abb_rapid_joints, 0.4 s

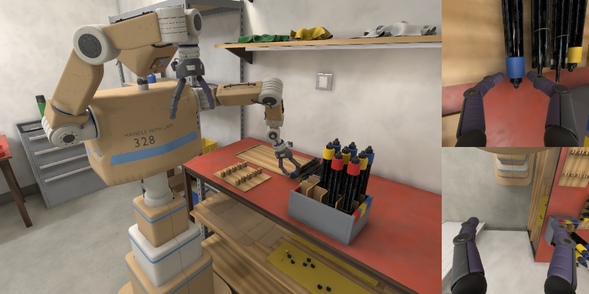R joints 154 -18 -138 56 69 96 -156, 282 33 1269, 0 0 -100, 0 100 0, 126, tips 0 -74 146, 0 74 147. L joints 103 20 132 111 40 -30 -32, 308 587 838, 34 27 -90, 93 -1 35, 40, tips 0 29 146, 0 -28 146. Torso joints 517. Base. Camera 885 -394 1447, -69 61 -39, 67 74 -4
T_ROB_R: MoveAbsJ [153.9,-18.2,-137.7,55.9,69.1,96.3,-155.9], vmax, fine, tool0;
T_ROB_R: g_MoveTo 126.1;
T_ROB_R: Set_thumb [0.0,-74.4,146.1];
T_ROB_R: Set_index [0.0,73.6,146.7];
T_ROB_L: MoveAbsJ [103.5,19.9,132.1,110.6,40.5,-29.7,-31.6], vmax, fine, tool0;
T_ROB_L: g_MoveTo 39.8;
T_ROB_L: Set_thumb [0.0,28.7,145.8];
T_ROB_L: Set_index [0.0,-27.7,146.3];
Set_torso [517.1];
Set_base [0.0,0.0,0.0];

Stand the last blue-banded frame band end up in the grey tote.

T_ROB_R: MoveAbsJ [153.8,-18.1,-137.6,55.9,69.0,96.4,-156.0], vmax, fine, tool0;
T_ROB_L: MoveAbsJ [101.8,19.3,132.1,109.6,40.8,-30.3,-30.2], vmax, fine, tool0;
T_ROB_L: g_MoveTo 38.0;
T_ROB_L: Set_thumb [0.0,26.6,145.8];
T_ROB_L: Set_index [0.0,-25.5,146.1];
Set_base [-0.1,0.1,0.0];
